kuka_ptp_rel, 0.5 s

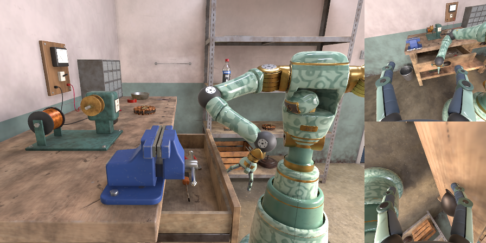R joints 77 52 -110 117 -126 92 -16, 311 -239 767, 0 -45 -89, 1 -89 45, 82, tips 0 -50 96, 0 43 99. L joints 47 33 11 125 -71 88 -111, 331 125 1152, 21 -96 -21, -97 -18 -17, 83, tips 0 50 96, 0 -49 97. Torso joints 337. Camera 992 -191 1162, -90 -33 -27, -34 94 0

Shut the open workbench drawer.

R: PTP_REL {A1 1.25, A2 0.29, A3 -7.30, A4 -17.05, A5 -7.86, A6 -0.36, A7 -9.65}
R: GRIP(83.2)
R: SET_index({index_x 0.0, index_y 4.1, index_z -1.8})
L: PTP_REL {A1 -0.25, A2 -0.03, A3 0.10, A4 0.09, A5 -0.01, A6 0.00, A7 -0.11}
SET_torso({t1 0.8})
